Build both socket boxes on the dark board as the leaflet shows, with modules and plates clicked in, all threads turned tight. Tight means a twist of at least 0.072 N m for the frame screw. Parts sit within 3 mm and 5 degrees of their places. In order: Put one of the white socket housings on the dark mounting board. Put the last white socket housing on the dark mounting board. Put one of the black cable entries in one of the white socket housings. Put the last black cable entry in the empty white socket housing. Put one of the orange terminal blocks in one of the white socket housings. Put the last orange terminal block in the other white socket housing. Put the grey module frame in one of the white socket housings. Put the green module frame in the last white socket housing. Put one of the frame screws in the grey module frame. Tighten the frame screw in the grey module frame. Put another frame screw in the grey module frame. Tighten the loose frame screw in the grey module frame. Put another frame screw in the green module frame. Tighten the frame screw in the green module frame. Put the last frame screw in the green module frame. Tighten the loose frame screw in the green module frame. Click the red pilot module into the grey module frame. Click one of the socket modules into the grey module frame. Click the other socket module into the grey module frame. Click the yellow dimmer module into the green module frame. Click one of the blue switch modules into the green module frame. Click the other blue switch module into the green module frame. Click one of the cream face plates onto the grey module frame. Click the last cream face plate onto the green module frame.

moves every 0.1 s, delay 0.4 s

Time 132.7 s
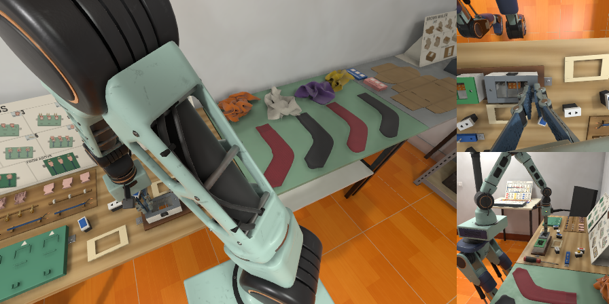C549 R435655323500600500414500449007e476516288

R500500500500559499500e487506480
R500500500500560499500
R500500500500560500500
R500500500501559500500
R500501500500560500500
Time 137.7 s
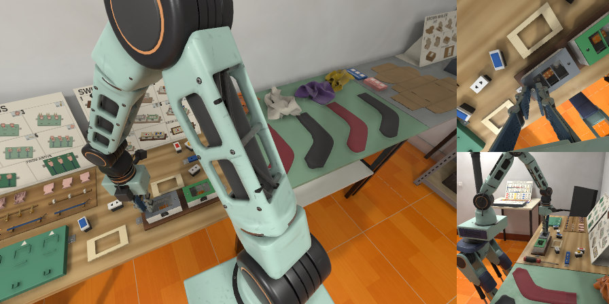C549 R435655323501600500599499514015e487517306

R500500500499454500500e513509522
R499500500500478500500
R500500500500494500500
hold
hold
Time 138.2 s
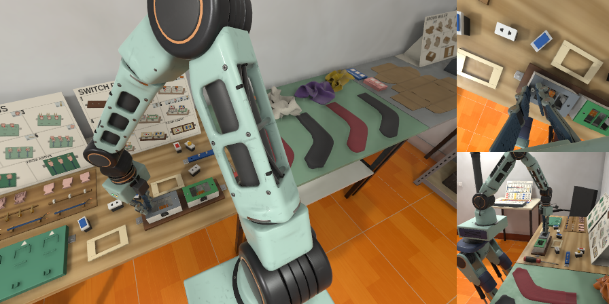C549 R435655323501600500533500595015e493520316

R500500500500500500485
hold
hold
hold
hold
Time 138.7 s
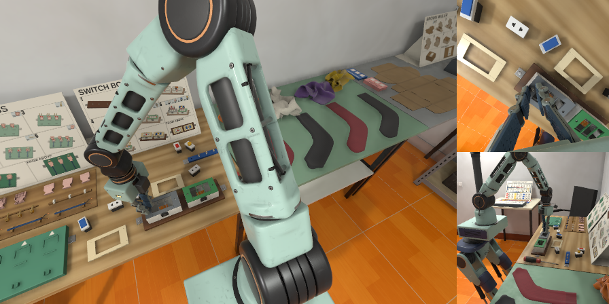C549 R435655323501600500522500598015e495522319

hold
R500500500500514500500
R500500499500538500500
R500500499500554500500
R500500500500559500500
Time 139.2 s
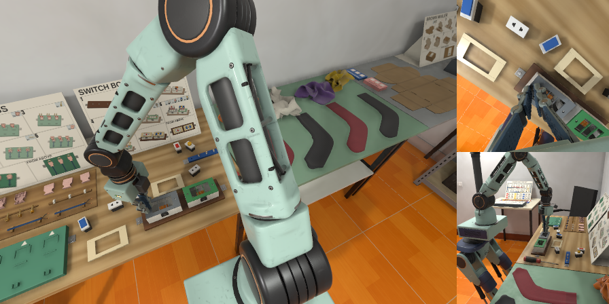C549 R435655323501600500521500598007e495522319

R500500501501560500500
R500500500501559500500
R500500500500560500500
R500500500500560500500
R500500500500560500500
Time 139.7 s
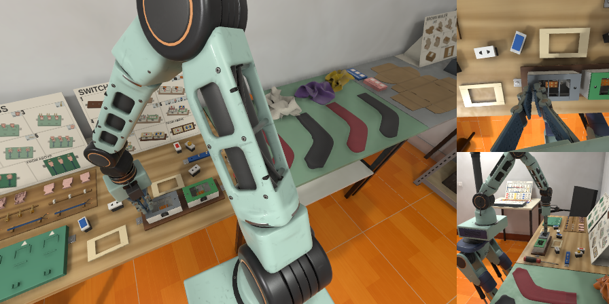C549 R435655323500600500591500542007e490519311

R500500499500559500500
R500500500500559500500
R500500500500560500500
R500500500500559500500
R500500500500560499500
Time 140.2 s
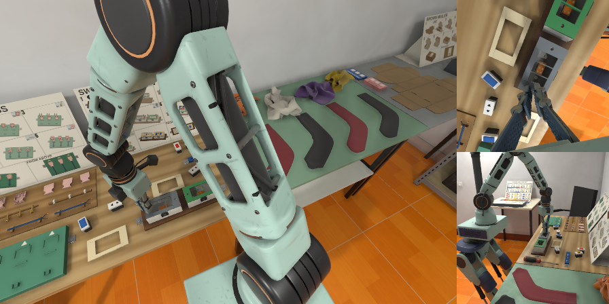C549 R435655323500600500584500445007e486517304

R500500500500560499500
R500500500500559500500
R500500500500560500500e490500483
R500500500500560500500
R500500499500560500500
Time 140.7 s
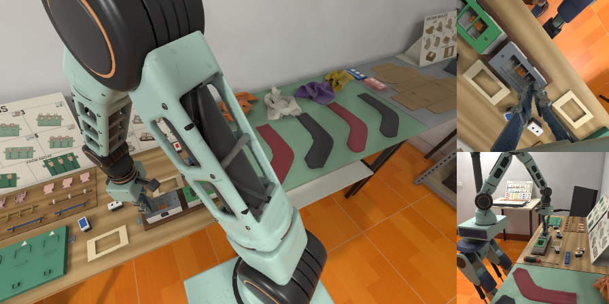C549 R435655323501600500487500401007e481516296

R500500500500559500500
R500500500500559500500
R500500500500559500500
R500500500500560500500
R500500500500559500500
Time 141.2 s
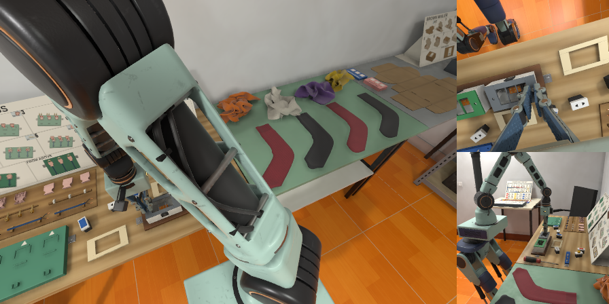C549 R435655323500600500405500469007e476516288

R500500500500559500500e487506480
R500500500500559500500
R500500500500560499500
R500500500500560499500
R500501500500559500500
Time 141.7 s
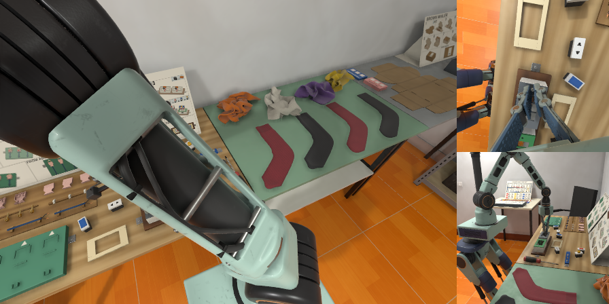C549 R435655323500600500439500579007e469518278

R500500500501560500500
R500500500500559500500
R500501500500560500500
R500500500500546500500e486515480
R500500500500523499500
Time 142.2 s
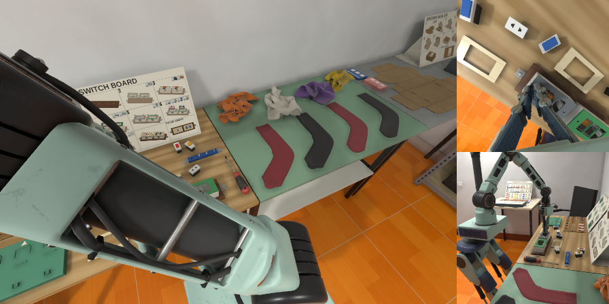C549 R435655323500600500534500594007e463522270

hold
R500500500500500500500
hold
R500500500500500500510
R500500500500500500508
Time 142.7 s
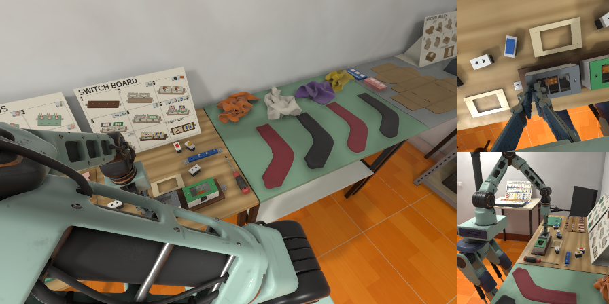C549 R435655323500600500590500544007e457528261

hold
hold
R500500500500496500500
R500500500500475500500
R500499500500453500500
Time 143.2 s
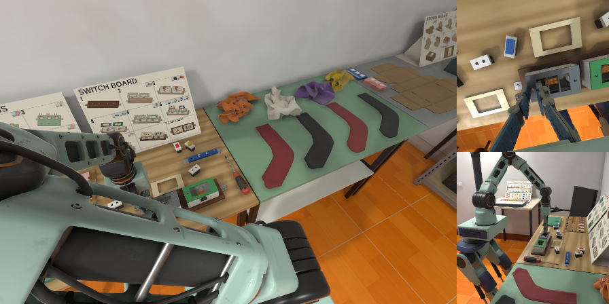C549 R435655323500600500590500544015e457528260

R500499500500442500500
R500499500500440500500
R500499500500441500500
R500500500500441500500
R500500500500440500500
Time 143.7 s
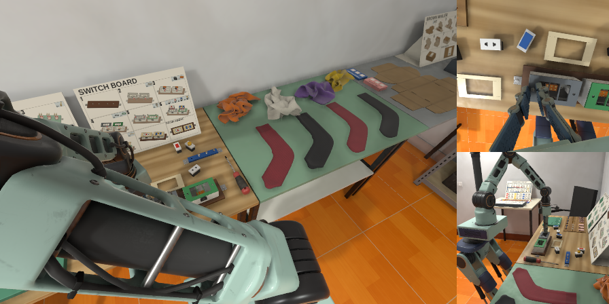C549 R435655323500600500550500587015e461524266

R500500500500440500500
R500500500500441500500
R500500500500442500500
R500500500499441500500
R500499500499441500500
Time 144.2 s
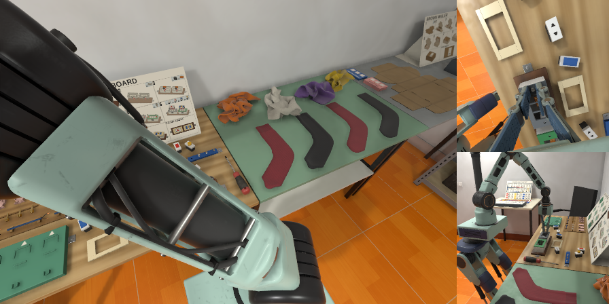C549 R435655323501600500454500589015e467519274

R500500501500440500500e509497513
R501500500500441500500
R500500500500441500500
R500500500500441500500
R500500500500441500500
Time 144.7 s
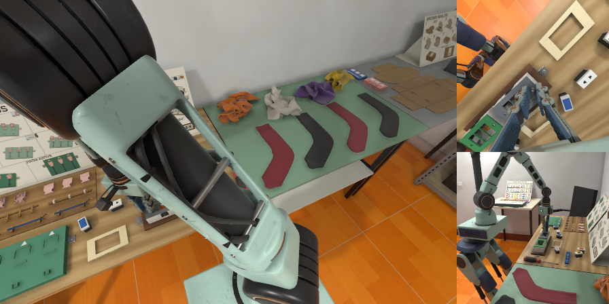C549 R435655323500600500400500498015e473517283

R500500500500441500500
R500500500500441500500
R500500500500441500500
R500500500500441500500
R501500500500441499500
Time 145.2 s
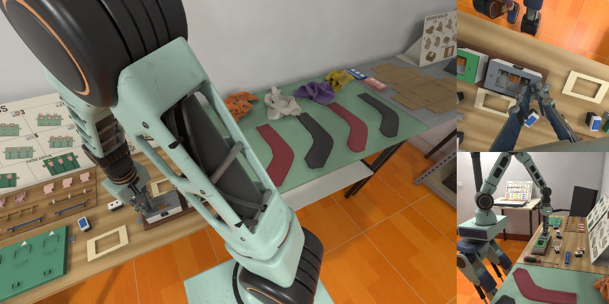C549 R435655323500600501457501410015e478515291

R500501500500441499500
R500501500500441500500e507502514
R500501500500440500500
R500500500500445500500
R500500500500466500500
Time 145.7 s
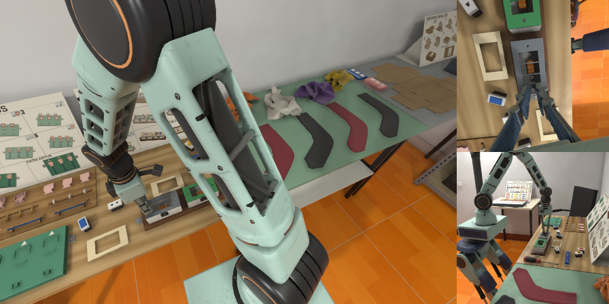C549 R435655323501600500571500429015e484516301

R500500500499488500500
hold
hold
R500500500500501500484
hold
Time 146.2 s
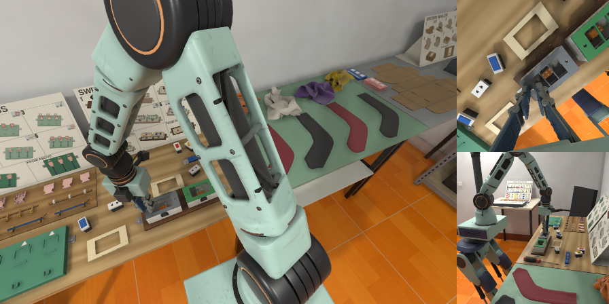C549 R435656323500600501600500497015e487517306

hold
hold
hold
hold
R500500500500504500500
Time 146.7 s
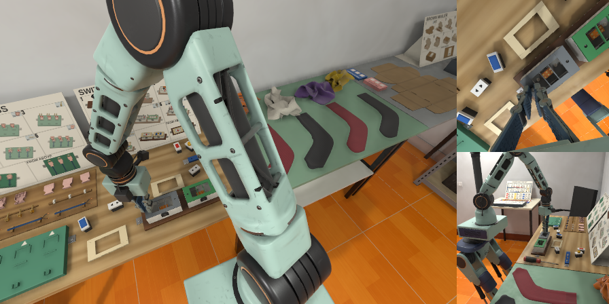C549 R435656323500600500600500497008e487517307

R500500500500524500500
R500500500500547500500
R500500500500557500500
R500500500500559500500
R500500500500560500500
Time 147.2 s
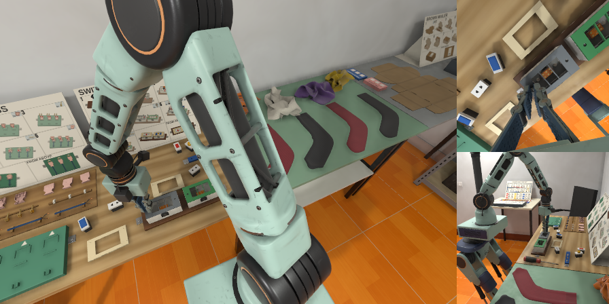C549 R435656323500600500599500490007e487517307

R500500500500559499500
R500500500500559499500e488499481
R500500500501559500500
R500500500501558500500
R500500500500558500500
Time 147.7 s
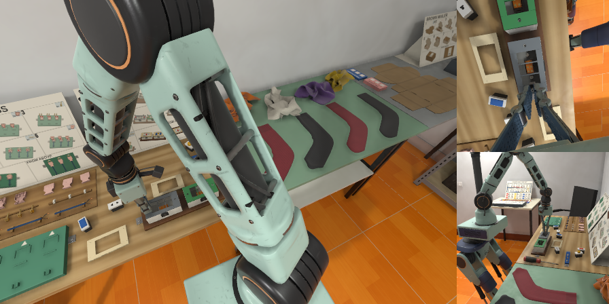C549 R435656323500600500539500408007e483516299

R500500500500559500500
R500500500500559500500
R500500500500559500500
R500500500500559500500
R500500500500559500500
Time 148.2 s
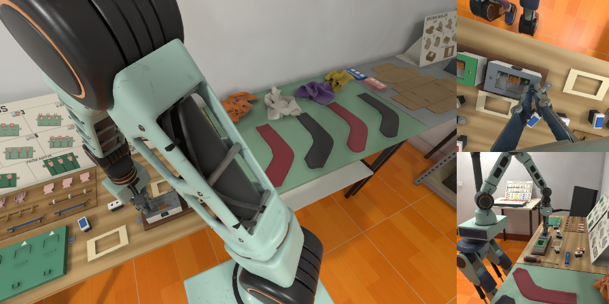C549 R435656323500600500435500424007e477516290

R500500500500559500500
R500500500500560500500
R500500500500559500500e487506481
R500500500500558500500
R500500499500559500500
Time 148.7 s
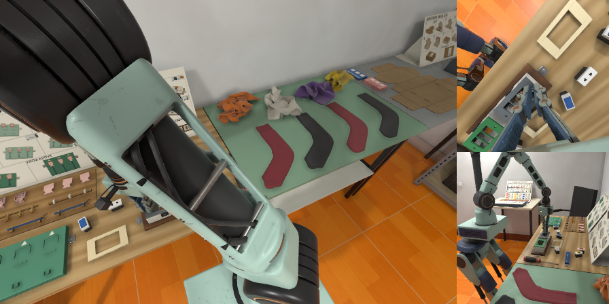C549 R435656323500600500403500525007e472517283

R500500500500560499500
R500500500500560499500
R500500500500560500500
R500500500501559500500
R501500500500559500500
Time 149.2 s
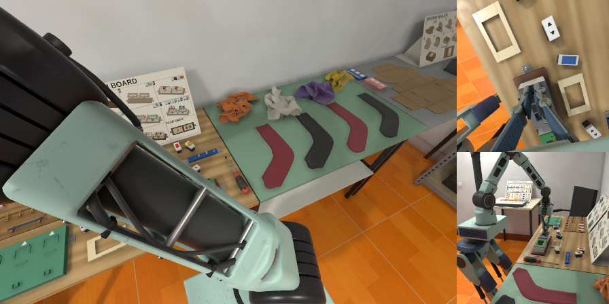C549 R435655323500600500480500598007e466520273

R500500500500556500500
R500500500500536500500
Re495506492
hold
hold
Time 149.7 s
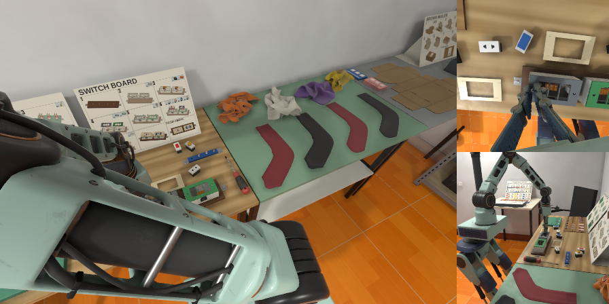C549 R435655323500600500584500554007e458527262

R500500500500500500510
R500500500500500500508
hold
hold
R500499500
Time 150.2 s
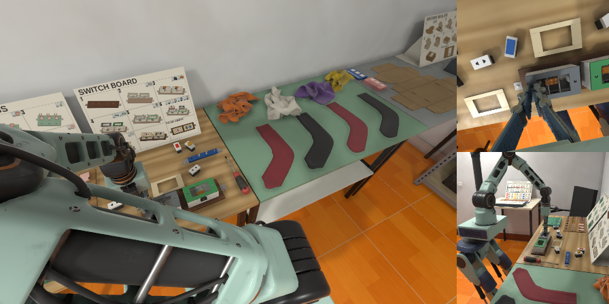C549 R435655323500600500589500545007e457528260

R501493500e500501494
R501488501500498500500e500501490
R503488506500488500500e503497500
R507492514500476500503
R512496523500463499500
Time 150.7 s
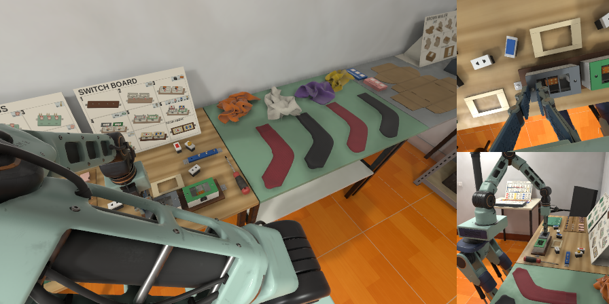C549 R435655323500600500589500545015e457528260

R515498529500452499500
R517499532500446500500
R518500533500445500500
R518500533500444500500
R518500532500444500500
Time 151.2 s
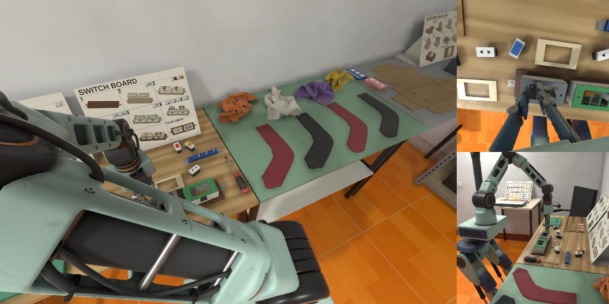C549 R439650332501600500555499584018e460524268

R517499533500444501500
R517499532500444500500e514499532
R518500533500444500500e514501530
R518501532500445500500
R518500533500444500500
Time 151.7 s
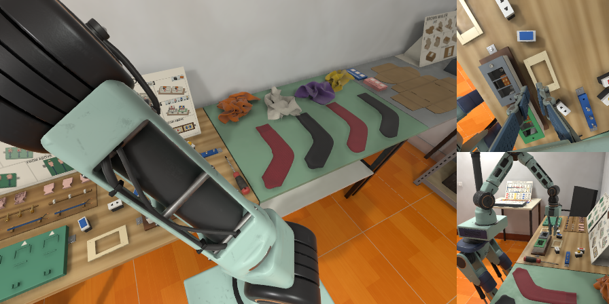C549 R448650348500600500465500594018e467521284

R517499533500444500500
R517500533500444501500
R518500533501443501500
R518500532501444500500
R517502532501445500500
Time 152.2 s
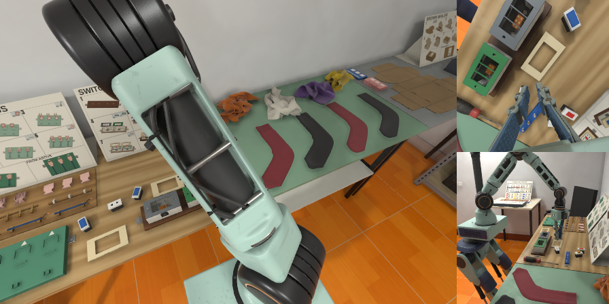C549 R458650366501600499401501517018e475521302

R515511529500451500500
R514520525500458500500
R508525515500473500500e504516521
R504525507501487500500e498514514
R500516502e497508506
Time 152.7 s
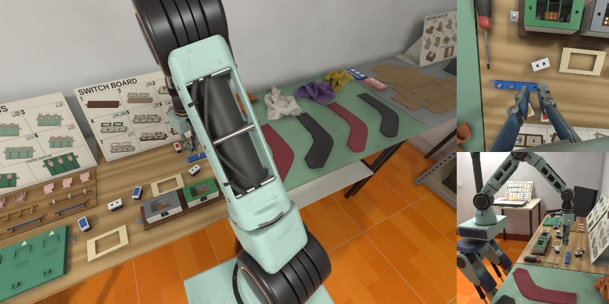C549 R467651383501600500435500424018e487524317

Re499502501
hold
hold
R500507500
R500513499
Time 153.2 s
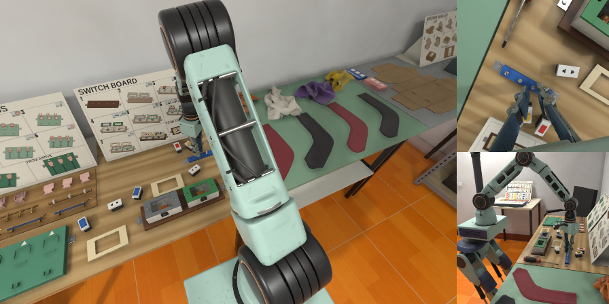C549 R470662389501600500465500406018e489532327

R500510499
R500503500500500500481
hold
hold
hold
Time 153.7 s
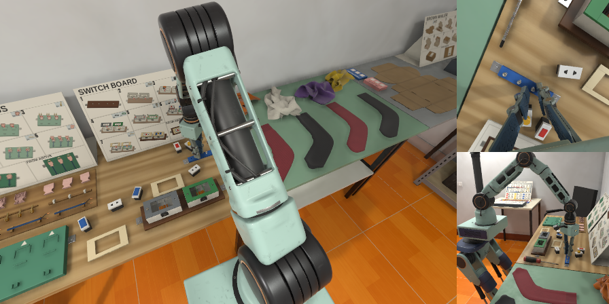C549 R470665388501600500464500407018e489533328

hold
hold
R500498500
R500487500500499500500
R500475498500497500500
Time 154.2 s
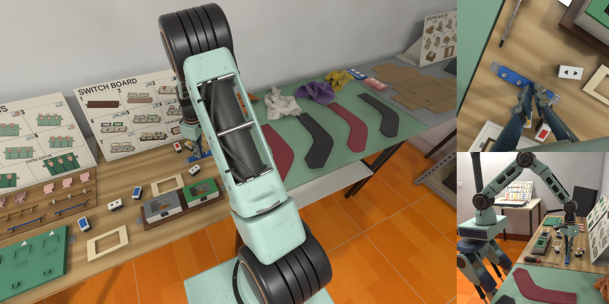C549 R470665389501600500464500407007e489534329

R498464491500487500500
R496462483499474500500
R494472474499460500500
R492488468499449500500
R491497465500443500500
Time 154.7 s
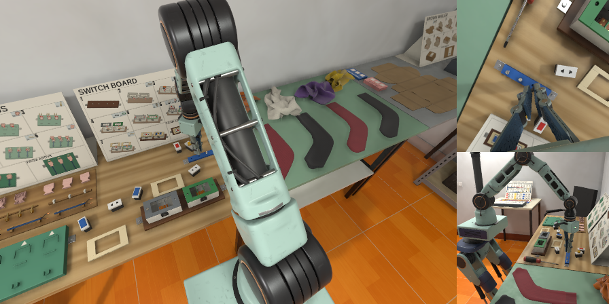C549 R470656387500600501473501404007e491528324

R491499465500443500500e509488487
R491500464499443500500
R490500464499444499500
R491500464500443500500
R491500464500443500500
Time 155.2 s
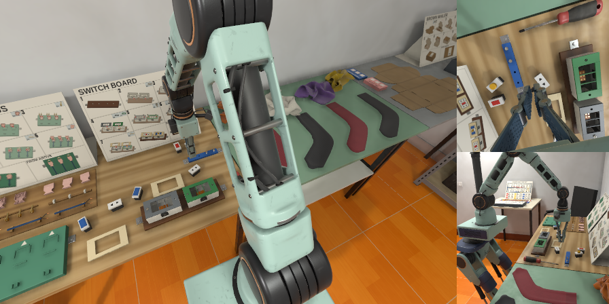C549 R466648372500600501552500414007e498519317

R491500464499442500500
R491500465499443500500
R491500464499443500500
R492501464499444500500e513499503
R493503469499452500500e519504514
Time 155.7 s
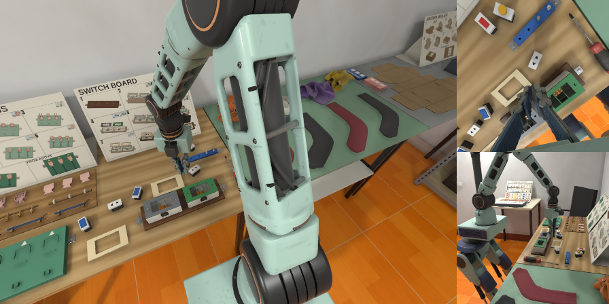C549 R461648353500600501600500505007e503514311

R494505476499461500500e520509521
R496508486499476500500e512511520
R498511494499489501500e504509516
R499508498e501505509
R500503499e500502503
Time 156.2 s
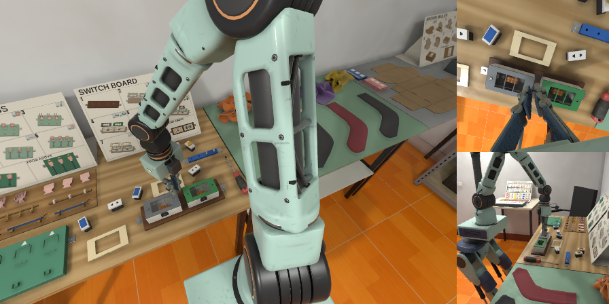C549 R457649335501600500551499586007e509513311

hold
hold
R500501500e501502502
R500502501e502504505
R500504501e502505507
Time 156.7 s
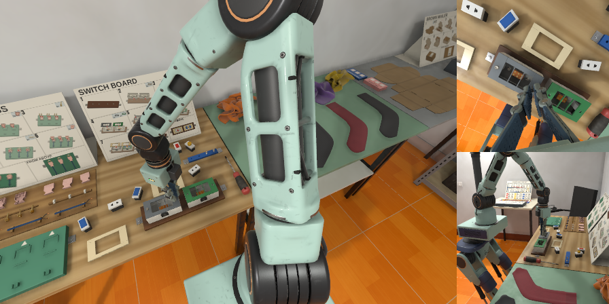C549 R456652332500600499536501593007e512517317

R500506500e501506508
R500507500501500500500e500506509
R500506500e500506508
R500504500
hold
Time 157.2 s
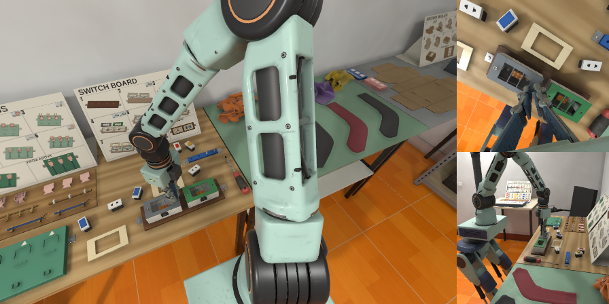C549 R456653332500600499536501593007e513518319

hold
R500501500500524500500
R500501500500549500500
R500501500500560500500
R500501500500560500500
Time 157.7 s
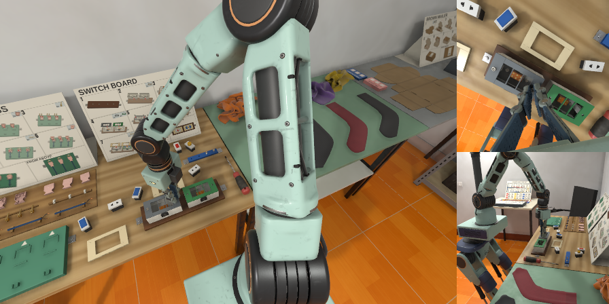C549 R456655332500600500536500593007e514520322

R500501500500559500500
R500501500500560499500
R500501500500560499500
R500501500500560500500
R500501499500560500500
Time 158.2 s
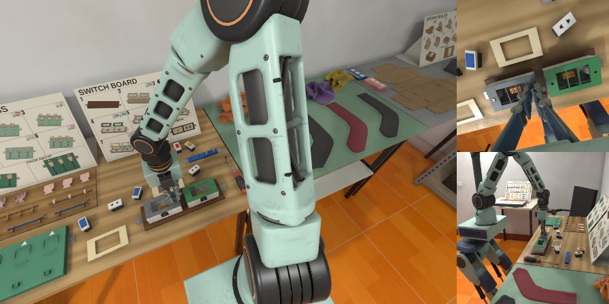C549 R456655332500600500598500518007e506516314

R500501500500560500500
R500501500500560500500
R499501500500560500500
R499501500500560500500
R499501500500560500500
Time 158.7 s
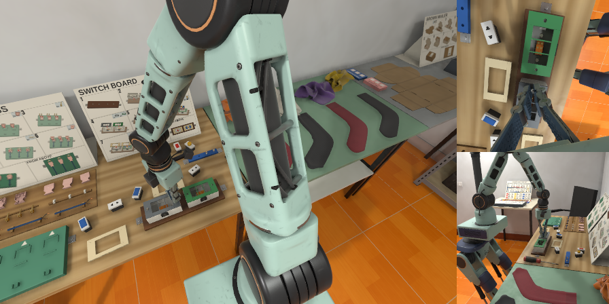C549 R456655332500600500568500427007e500514308

R500501500500560500500
R500501500500560500500
R500501500500560500500
R500501500500559500500
R500501500500559500500
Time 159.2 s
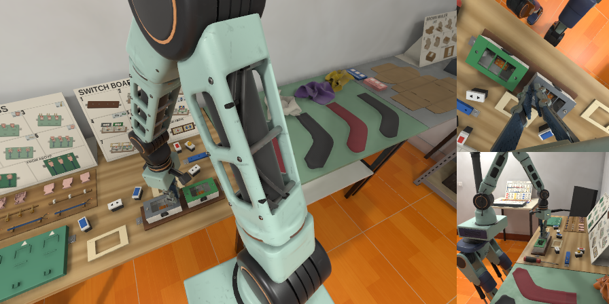C549 R456655332500600500464500407007e494512302

R500501500500559500500
R500501500500560500500
R500501500500559500500
R500501500500559500500
R500501500500559500500
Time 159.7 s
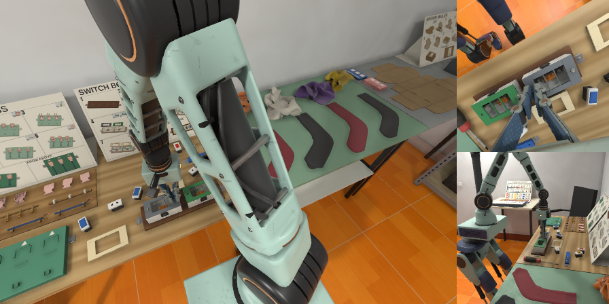C549 R456655332500600500400500492007e488512296

R500501500500560500500
R500501500500560500500
R500501500500559499500
R500501500500559499500
R500501500500559500500
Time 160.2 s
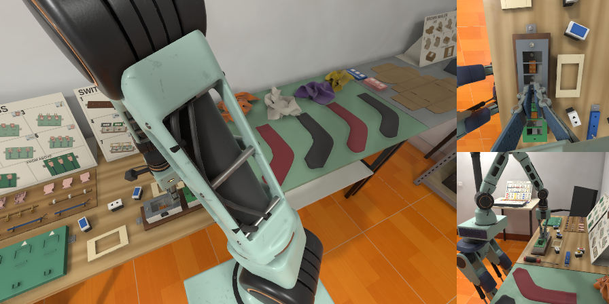C549 R456655332500600499449500586007e482513290

R500501500500559500500
R500501500500559499500
R500501500500555499500e476514476
R500501500500535500500
hold
